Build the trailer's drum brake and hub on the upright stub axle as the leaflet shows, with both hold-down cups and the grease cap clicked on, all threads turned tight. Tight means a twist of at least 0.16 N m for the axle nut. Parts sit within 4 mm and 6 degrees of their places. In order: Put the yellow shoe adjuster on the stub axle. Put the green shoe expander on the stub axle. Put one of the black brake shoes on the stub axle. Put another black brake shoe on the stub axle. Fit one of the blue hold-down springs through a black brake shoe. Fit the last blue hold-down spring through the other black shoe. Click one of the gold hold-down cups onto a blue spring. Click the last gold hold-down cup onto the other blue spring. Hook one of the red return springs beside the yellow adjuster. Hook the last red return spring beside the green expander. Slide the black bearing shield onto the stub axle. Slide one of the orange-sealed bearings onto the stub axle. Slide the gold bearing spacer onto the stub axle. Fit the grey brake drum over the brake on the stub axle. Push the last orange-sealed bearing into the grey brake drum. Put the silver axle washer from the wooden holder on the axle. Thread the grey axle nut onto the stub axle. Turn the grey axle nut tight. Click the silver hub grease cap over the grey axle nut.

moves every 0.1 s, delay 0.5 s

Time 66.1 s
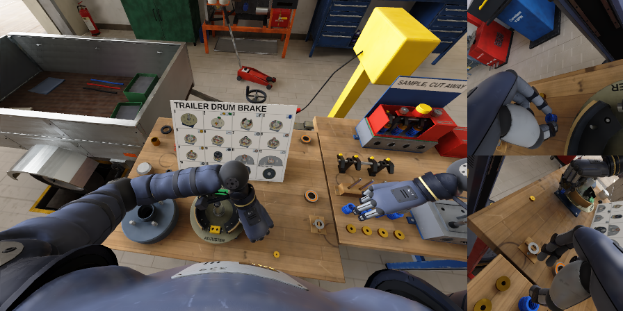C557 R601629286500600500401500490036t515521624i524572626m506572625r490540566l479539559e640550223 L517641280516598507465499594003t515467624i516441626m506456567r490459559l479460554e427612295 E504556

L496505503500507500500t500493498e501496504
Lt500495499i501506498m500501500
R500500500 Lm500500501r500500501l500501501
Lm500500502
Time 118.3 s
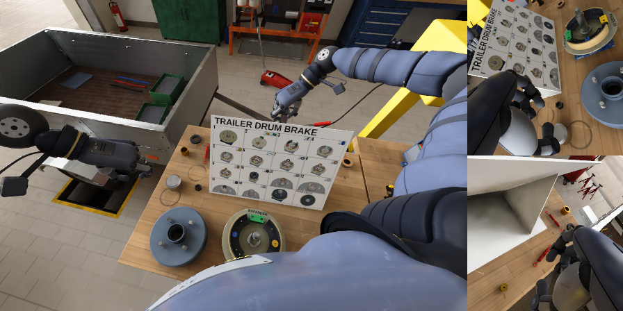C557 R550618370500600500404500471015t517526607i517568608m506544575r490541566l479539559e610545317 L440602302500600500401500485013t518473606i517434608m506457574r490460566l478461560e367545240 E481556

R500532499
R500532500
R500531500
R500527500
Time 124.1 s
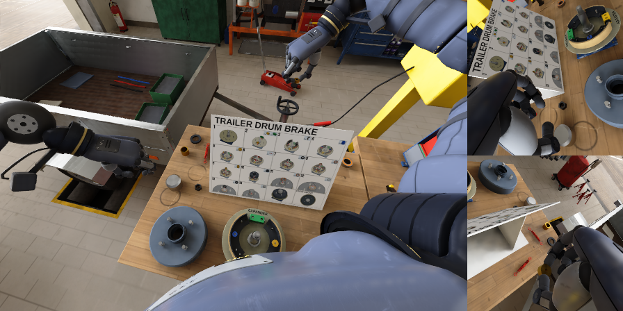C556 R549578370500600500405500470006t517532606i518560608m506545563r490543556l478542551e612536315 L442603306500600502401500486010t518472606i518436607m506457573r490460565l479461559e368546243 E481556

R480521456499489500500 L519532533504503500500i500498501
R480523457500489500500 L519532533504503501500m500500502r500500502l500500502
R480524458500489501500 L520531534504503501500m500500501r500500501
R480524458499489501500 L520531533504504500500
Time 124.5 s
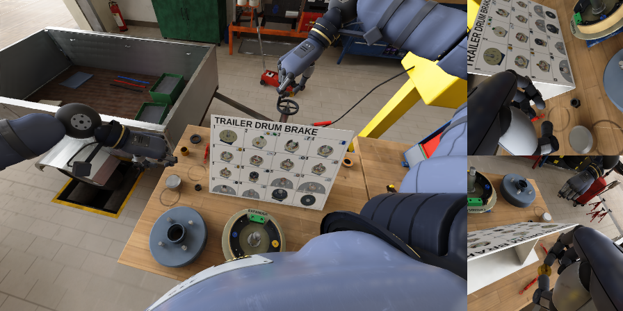C557 R543583356500600500412500452006t517532606i518560608m506545563r490543556l478542551e613538312 L450616320500600506400500492009t517470606i518437607m506457573r490459565l479461559e374550258 E481556

R480524458499488500500 L520531532504504500500
R479525459500488500500e488500512 L520531532505503500500e532523521
R479526460499489500500e485500515 L519531530505503500500e533522519
R480527460499489500500e481503517 L517530526504503500500e533523515
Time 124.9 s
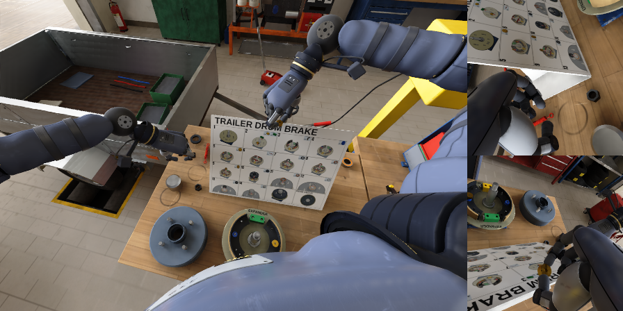C557 R534593337501600501422501438006t517532606i518560608m506545563r490543556l478542551e615540311 L459630335499599511400500497009t517470607i518435608m506457574r490460566l478461560e384558273 E481556

R481528460500489501500e478506519 L512524518503503500500e525518509
R481528460500489501500 L506517510503502500500e515512504
R480528460500489500500 L502509504e506506501
R480528460500489500500
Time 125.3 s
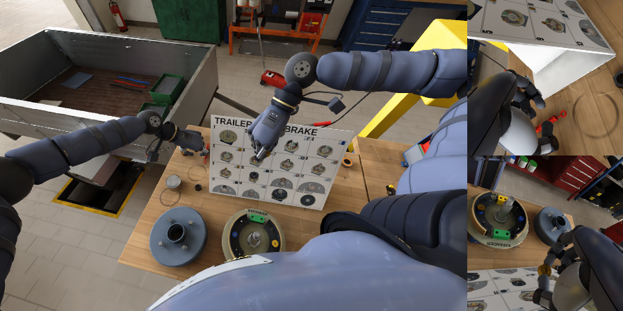C557 R524604319501600500434501425006t517532606i518560608m506545563r490543556l478542551e612542315 L468644350500599516400500502009t517471607i518435608m506457574r490460566l478461560e398570284 E481556

R480529461500489501500
R481529462500489501500
R483530464500489501500
R485529467500489501500e453519513
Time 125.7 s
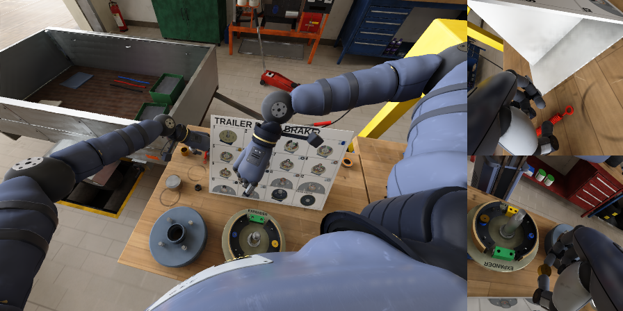C557 R516616301501600500448500415006t517532606i518560608m506545563r490543556l478542551e601544324 L472654356501598520400500506009t517471607i518435608m506457574r490460566l478461560e409578289 E481556

R489523477500490501500e463514508
R493516487500492501500
R497509494500495500500
R500503498500498500500
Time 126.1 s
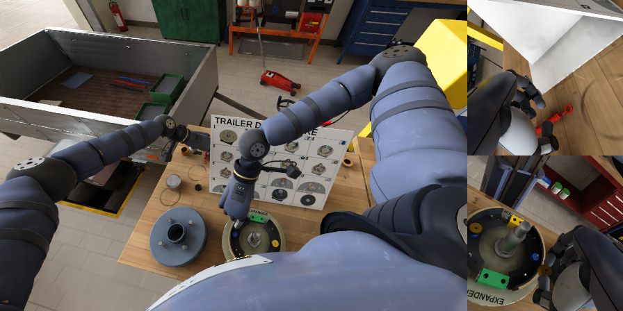C557 R507629284501600500463501407006t517532606i518560608m506545563r490543556l478542551e583550334 L472654357501598520400500506009t517471607i518435608m506457574r490460566l478461560e410578289 E481556

hold
hold
R500502500
R500505500
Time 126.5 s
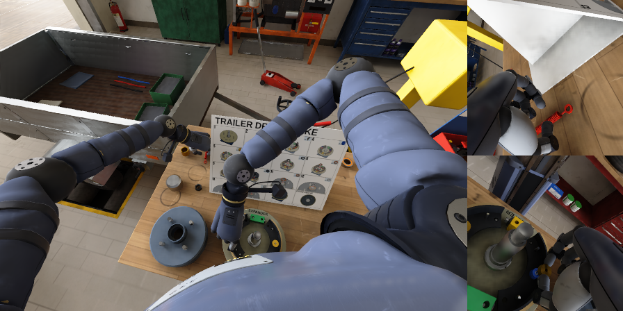C557 R503639275500600500476500403006t517532606i518560608m506545563r490543556l478542551e566557338 L473654357501598520400500506009t517471607i518435608m506457574r490460566l478461560e410578289 E481556

R501507500
R501507500
R500505500
hold
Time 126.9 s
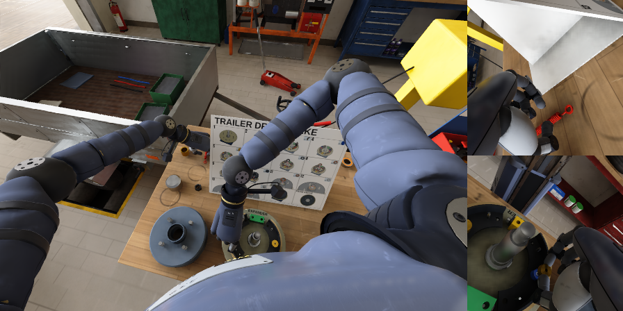C557 R503639275500600500477500403006t517532606i518560608m506545563r490543556l478542551e565558338 L472654357501598520400500506009t517471607i518435608m506457574r490460566l478461560e410578289 E481556

R500500500
hold
Rt500504498i501495497
Rt500501499i500498499
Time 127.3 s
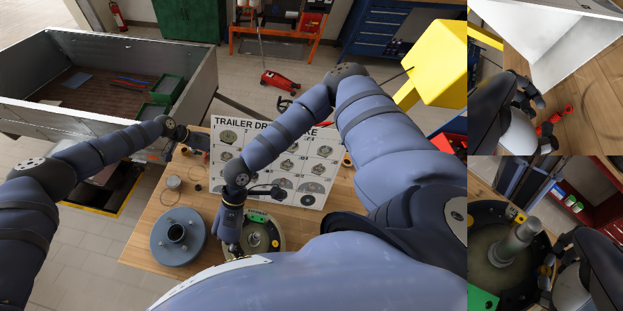C557 R503642275500600500477500403006t517532606i518560608m506545563r490543556l478542551e565560338 L472654357501598520400500506009t517471607i518435608m506457574r490460566l478461560e410578289 E481556

Rt500499500i500501500
Rt500497500i500502500
Rt500496501i500503500
Rt500495501i499504500
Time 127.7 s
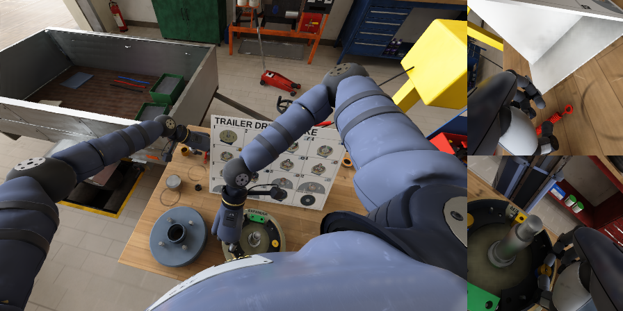C557 R503642275500600500477500403006t517532606i518560608m506545563r490543556l478542551e565560338 L472654357501598520400500506009t517471607i518435608m506457574r490460566l478461560e410578289 E481556

Rt500497500
Rt500499499i499503500
R500499500t501505499i501496500m500498512r500498510l501497509
R500495500
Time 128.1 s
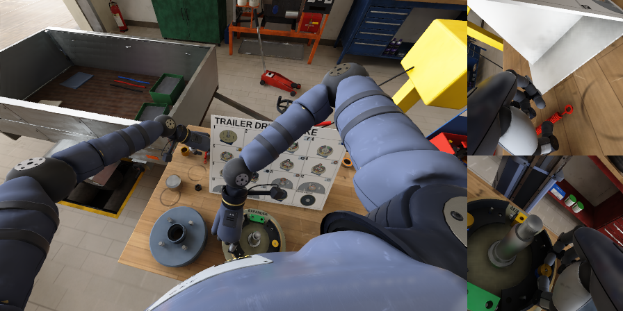C557 R503642275500600500477500403008t517530607i518562608m506545563r490543556l478542551e565560338 L472654357501598520400500506009t517471607i518435608m506457574r490460566l478461560e410578289 E481556

R500492499m500499510
R500494499t500503500i500495500
R500497500t500501500
Rt500499499i500499499m500500499r500500499l500500499
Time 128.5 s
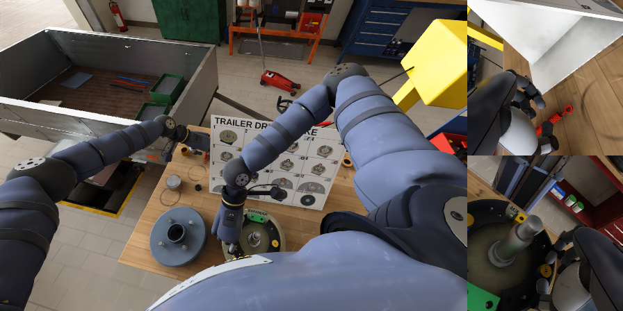C557 R503642275500600500477500403014t517527607i517566608m506545563r490543556l478542551e565560338 L472654357501598520400500506009t517471607i518435608m506457574r490460566l478461560e410578289 E481556

R500501500t500502499i500497499m500500497r500500497l500500498
R500505500l500500497
R500509500t500504501i500499501m500500501r500500501l500500501
R500511500t500501500i500500501
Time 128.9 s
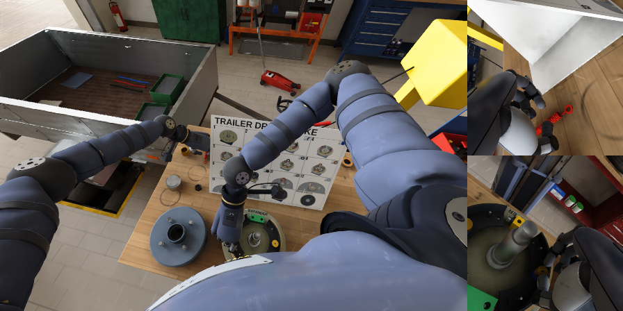C557 R503640275500600500477500403005t518532607i518559608m506543574r490541566l479539559e565559338 L472654357501598520400500506009t517471607i518435608m506457574r490460566l478461560e410578289 E481556

R501515501t500501501i500500501m499500500r500500501l500501500
R501519501m500500497r500500497l501501498
R501521502
R501521501m500500497r500500497l500500498
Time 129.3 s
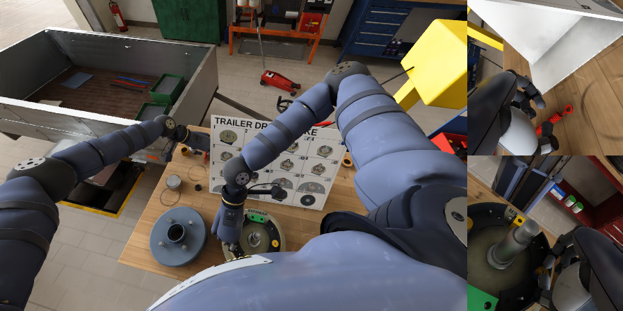C557 R503641275500600500477500403001t517534605i519556606m506543572r490541563l479539557e565559338 L472654357501598520400500506009t517471607i518435608m506457574r490460566l478461560e410578289 E481556

R501519501m500500497r500501497l500500498
R499500501500500500500
hold
Rl500501499
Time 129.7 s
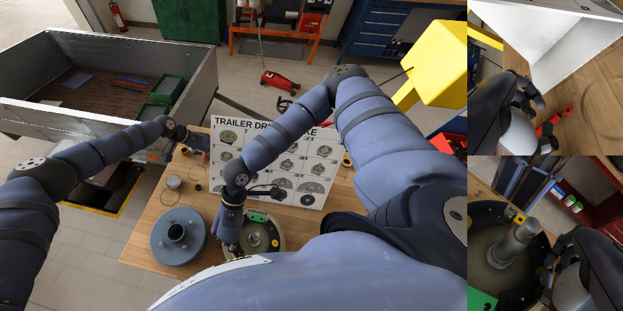C556 R502642275500600500477500403000t517537602i519556603m506543571r490541563l479540557e565560338 L472654357501598521400500506009t517471607i518435608m506457574r490460566l478461560e410578289 E481556

Rm500501499
L500500500
R500502500
hold
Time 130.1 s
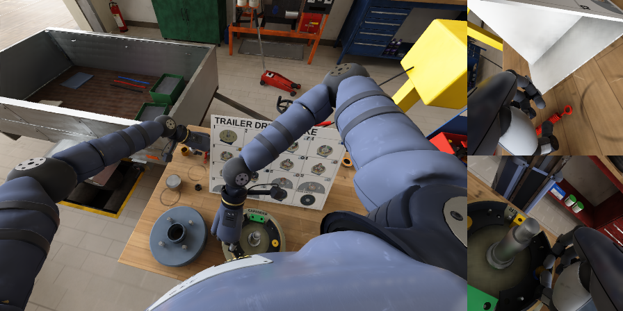C556 R503641275500600501477500403000t517536604i519556606m506543568r490541560l479540555e565560338 L473654357501598520400500506009t517471607i518435608m506457574r490460566l478461560e410578289 E481556

R500501501t501500501i500500501
R501500501t500499501i499502501m500500501r500500501l501499500
R502499501t500495502i499506502m500499503r500500502l501499502
R502498501t500492502i499510502m500499505r499501504l500498503
Rt500492502i499510501m500501504l500499503
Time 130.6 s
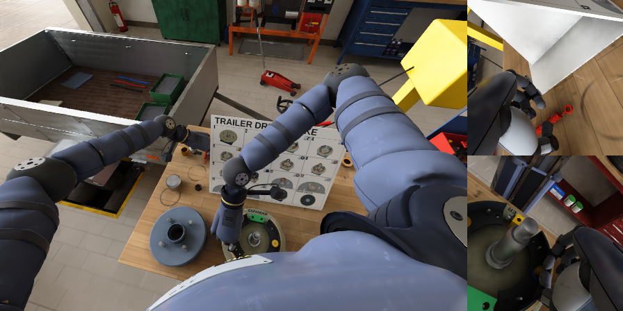C557 R502641275500600500477500403000t517536605i519555606m506544567r490542560l478541554e565560338 L472654357501598520400500506009t517471607i518435608m506457574r490460566l478461560e410578289 E481556

Rt500495500m500501503r500500502l500499503
Rm500500503r500500501
R499502499r500499501
R500505499t500502500i500498500r500498502l500500501
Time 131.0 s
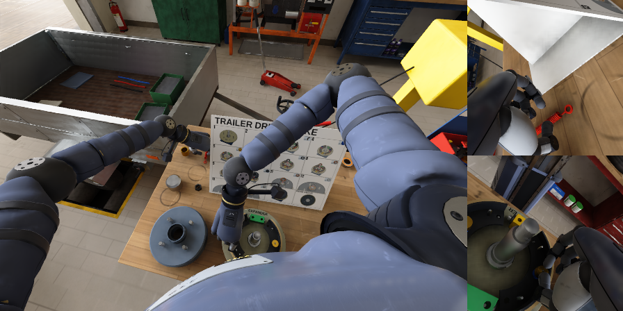C557 R503640275500600500477500403003t517534606i518559607m506544569r490541561l479540555e566560338 L472654357501598520400500506009t517471607i518435608m506457574r490460566l478461560e410578289 E481556

R500506500t500505500i500495500
R500506500
R500504500i500495500
Rt500497500i501495500
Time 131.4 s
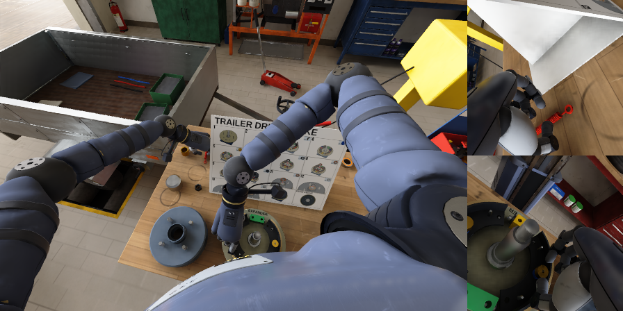C557 R503640275500600500477500403013t518527607i518567608m506544573r490542564l479539559e566560338 L472654357501598520400500506009t517471607i518435608m506457574r490460566l478461560e410578289 E481556

hold
Ri500495500
Rt500501499i500499499
Rt500503499i500499499m500500497r500500497l501501498
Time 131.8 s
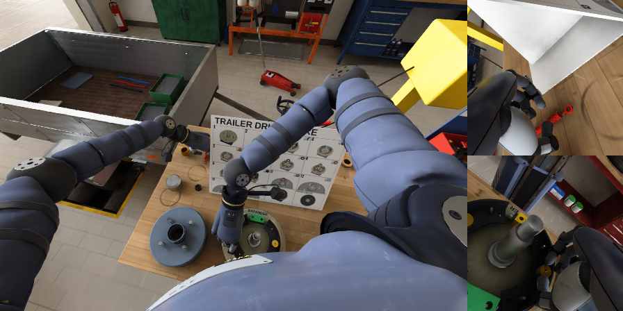C557 R503642275499600500477500403008t517530607i518563608m506543574r490540566l478539560e566561338 L472654357501598520400500506009t517471607i518435608m506457574r490460566l478461560e410578289 E481556

Rt500504499i500499499
R500499501m500500497r500500497l501500497
R500497501m500500497r500500497l500500498
R500497500m500500497l500500498
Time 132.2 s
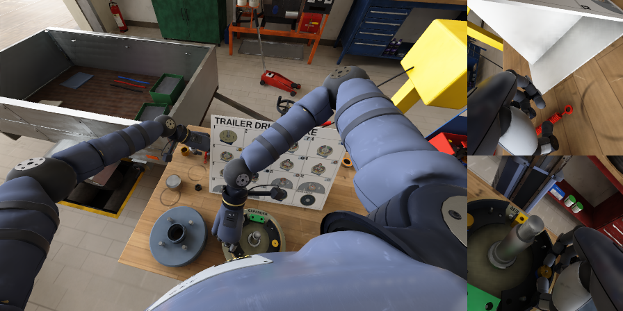C556 R503642275500600500477500403008t517528606i518559608m506544574r490540566l478539560e566561338 L472654357501598521400500506009t517471607i518435608m506457574r490460566l478461560e410578289 E481556

R500497500r500501498
Ri501496499l500501499
hold
Rt500501500
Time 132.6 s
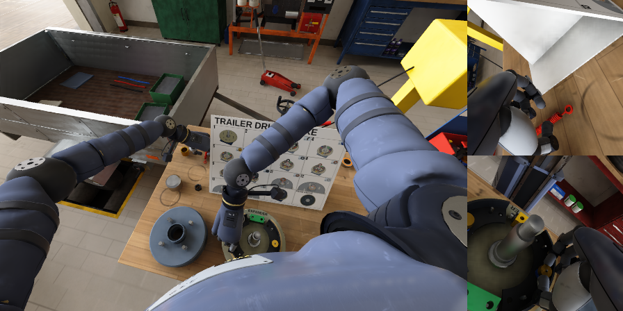C557 R503642275500600500477500403006t517531606i518560608m506544571r490540563l479539557e566561338 L472654357501598520400500506009t517471607i518435608m506457574r490460566l478461560e410578289 E481556

hold
Ri500499499 L501504500
R500500500t500499500i500501500 L501509500
Rt500498500i500502500 L501512500
Rt500496500i500503500 L500513501t500498500i500502500
R500498500t499495500i499504500 L500512500t500495500i500505500
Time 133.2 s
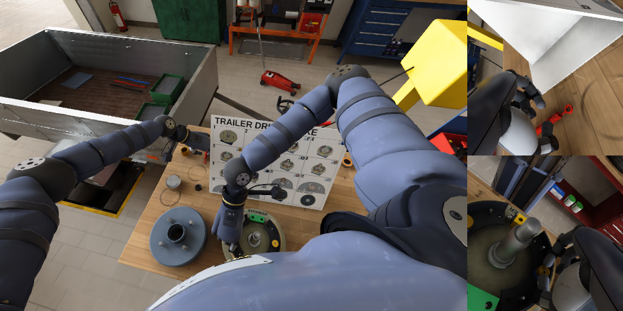C557 R503641275500600500477500403005t518532606i518560608m506544568r490541561l478540555e566561338 L472654357501598520400500506009t517471607i518435608m506457574r490460566l478461560e410578289 E481556

R500494500t500498500i499505500m500500501r500500501l500500501 L500510500
R500491500t500499500m500500503r500500502l500500502e500491501 L500505500i500505500
R500490499m500500504r500500503 Li500505501
R500492499m500500504l500500502 Lt500499500
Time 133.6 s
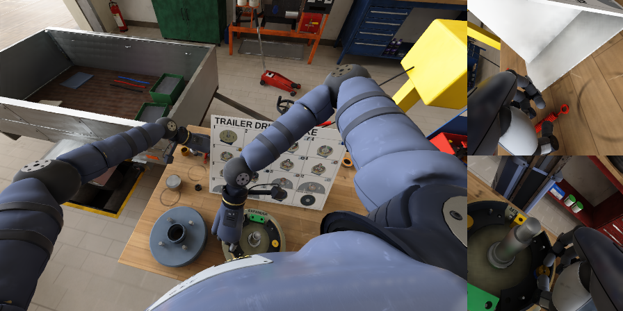C557 R503641275500600500477500403006t518531606i518561608m506544568r490541561l478540555e566560338 L473657357501598520400500506009t517471607i518435608m506457574r490460566l478461560e411580289 E481556

Rm500500503r500500502 Lt500502499i500501500
Ri500500499r500500502l500500501 Lt501498497i501502498m500500499r500500499l501500499
Lt501494496i501505497m500500497r500500497l501500497
Rr500500502l501500501 Lt501492496i501506497
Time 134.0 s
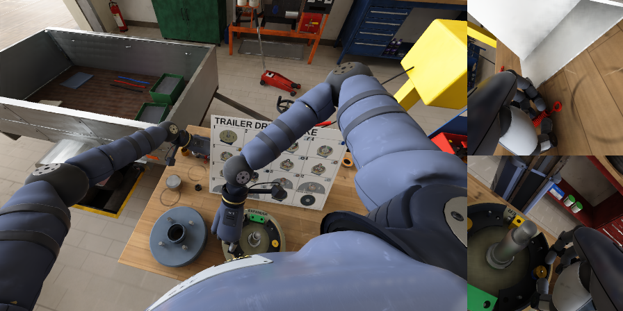C557 R503639275500600500477500403012t517527606i517566608m506543569r490541562l478540556e566559338 L473661357501598520400500506002t517466607i518440607m506457574r490460566l478461560e413583289 E481556

Lt501494498m500500497r500500497
Rl501499501 Lt501493497i501507497m500500497r500500497l501500498
R503496503500503500500 L499498499m500500497l501500498
R507489507500506500500 L499494499i501508497m500500497r500500497l500500498
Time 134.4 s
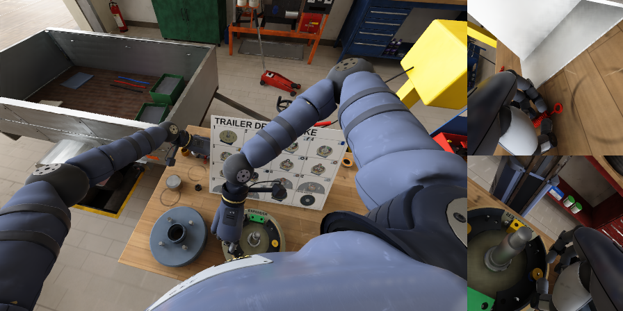C556 R503637275500600500477500403013t518527606i517566608m506543574r490541564l478540558e566557338 L473661357501598521400500506002t517467606i518442607m506457574r490460566l478461559e413583289 E481556

R516483515500510500500 L498485498500504500500t500495498i501506497m500500497r500500497l500500498
R526479523500512500500 L497477495500510500500t500498500i501504499m500500497l500500498
R533478528500513500500 L492470486500515500500i501503499m500500497r500499498l500499498e484482499
R536479531500513500500 L486466476500518500500m500499498e475478494
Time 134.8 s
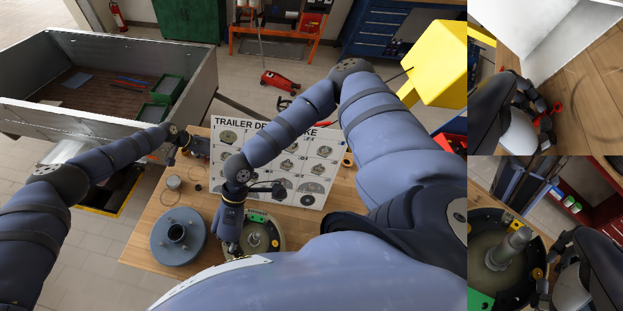C556 R503637275500600500477500403013t518527606i517566607m506543574r490541566l479540559e566557338 L473661357501598521400500506000t518465605i519443607m507457570r490460562l479460556e413583289 E481556

R536479531500513499500 L481465468500520500500t500496499i500504498
R536479530500513499500 L480467463499522500500t500495498i500505497m500499499r499499499l500499499
R537478530500514499500 L482469460499522501500t501494497m500499499
R539478530500515499500 L487471458499522501500t501494497i501506496r500499499l500499499
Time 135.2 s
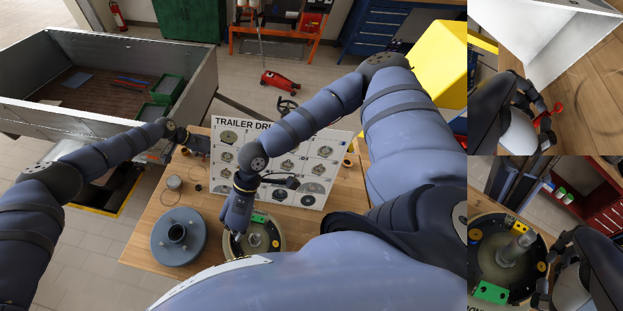C557 R510630281500600500464500407013t518527606i517566607m506543574r490541566l479539559e583552334 L472656356503598521401500513000t518465606i519443607m507457566r490460559l479460554e411580288 E481556

R540478528500515499500 L495472456499524500500t501493497i502507496r500499499e483482490
R540477527500516499500 L502472456499525500500t501493496i502508495m500500499
R538477526500517499500 L511474456498524500500r500499499l500500499
R537478525500517499500 L519477457498523500500t501492496i501509495
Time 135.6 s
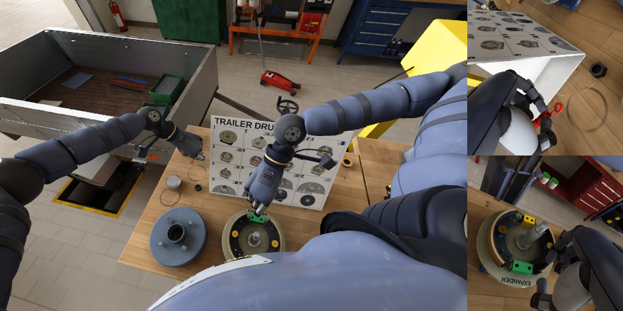C557 R526621295499600500446500416013t518527606i517566607m506543574r490541566l479539559e611548317 L465641343508598519409500541001t517465606i518443608m507456564r490459558l479459552e399571284 E481556

R529482519500515499500 L525480459499522500500e507489509
R519489512500513499500 L529482461499521500500e512489513
R509495506500508499500 L532483462499518500500e515494514
R503498503e501503497 L533483463499516499500t500494498i501507496e518495515
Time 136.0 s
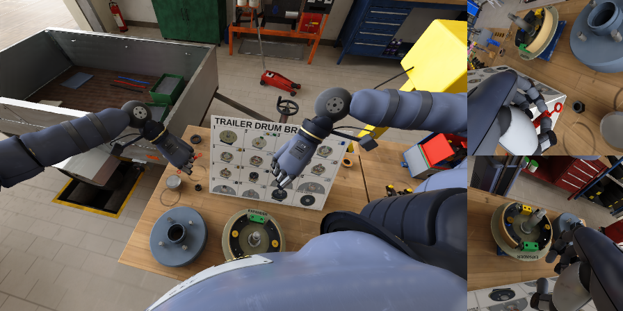C557 R543611307499600500427500431013t518527606i517566607m506543574r490541566l479539559e628550293 L462628324514598515429499570001t518465606i519443608m507455563r490458557l478458551e391564279 E481556

L533485463499516499500t500497499i501505498e523496518
L534487462499515500500i501504498e525495519
L535491462500514500500m500500501l501500501e531497520
L536495462500515500500r500500501e534501520
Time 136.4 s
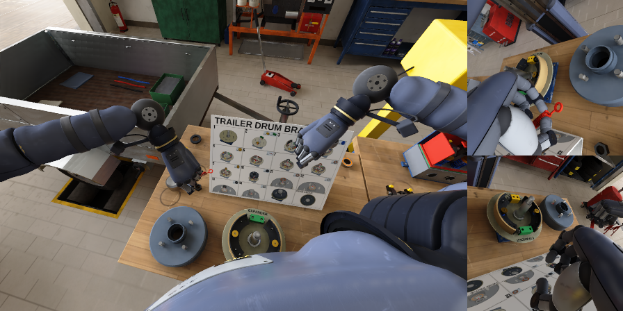C557 R556603315499600500414500450013t518527606i517566607m506543574r490541566l479539559e633554279 L472619306518598509456500590001t518465606i519444608m507455563r490457556l478458551e393559282 E481556

L535503463500515499500e539506519
L533511465499514499500m500500501e541508517
L522511476499510499500e530510510
L508505491e511506503
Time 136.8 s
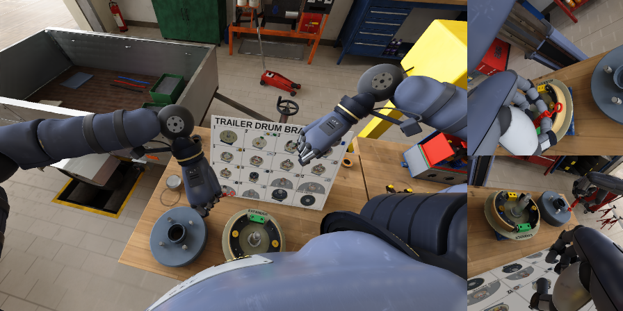C557 R557603316500600500412500452013t518527606i517566607m506543574r490541566l479539559e634555278 L487612289519598504479500598001t518465606i519444608m507455563r490457556l478458551e403557289 E481556

hold
L498500500
L499499500500500500500
L500500500
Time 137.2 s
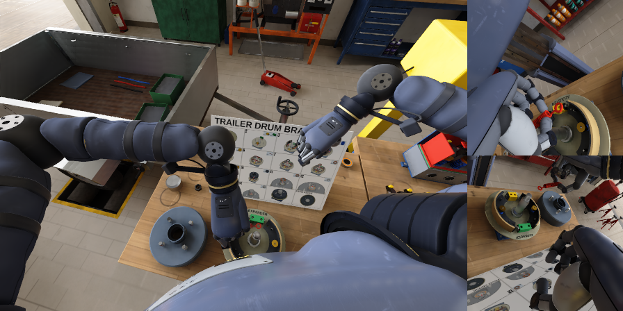C557 R557603316500600500412500452013t518527606i517566607m506543574r490541566l479539559e634555278 L502613272520598499501500600001t518465606i519444608m507455564r490457557l479458552e419559298 E481556

hold
hold
B500500498
B500500488
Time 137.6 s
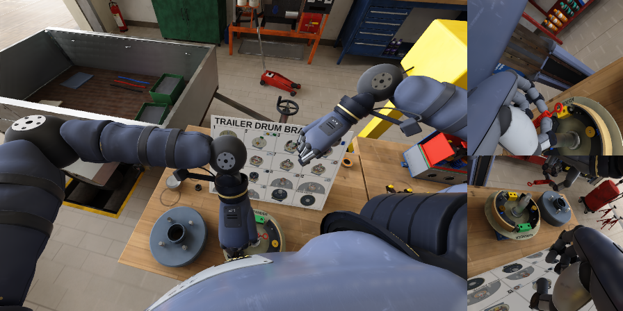C557 R557603316500600500412500452013t518527606i517566607m506543574r490541566l479539559e634555278 L505615270521598498505501600001t518465606i519444608m507455564r490457557l479458552e422560299 E481556

B500500472
R502500499 B500500455
B500500443
B500500436
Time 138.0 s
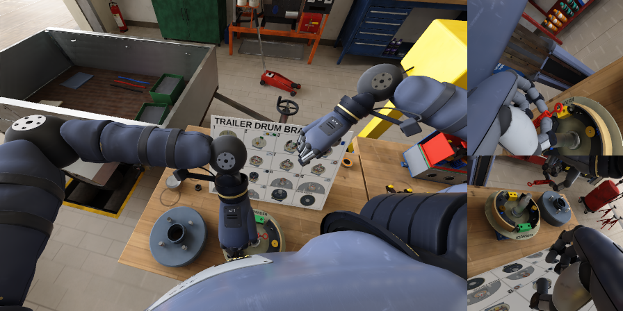C557 R556603316500600500412500452013t518527606i517566607m506543574r490541566l479539559e633555278 L505615270520598498505501600001t518465606i519444608m507455564r490457557l479458552e422560299 E481556

R501500499500501500500 L501500500 B500500435
B500500438
B500500447
B500500459
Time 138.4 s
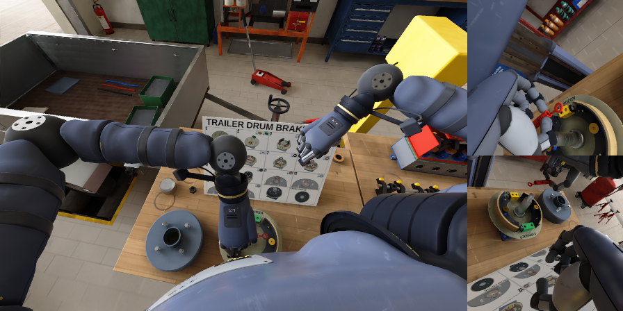C557 R557603316500600500412500452013t518527606i517566607m506543574r490541566l479539559e634555278 L505615270520598498505501600001t518465606i519444608m507455564r490457557l479458552e423560299 E481556

R498500500 B500500475
hold
R498500501500499500500
hold
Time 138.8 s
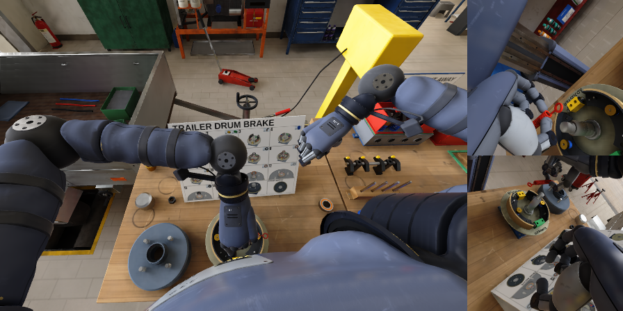C557 R557603316500600500412500452013t518527606i517566607m506543574r490541566l479539559e634555277 L505615270520598498505501600001t518465606i519444608m507455564r490457557l479458552e422560299 E481556

hold
L500499499
hold
L500500500
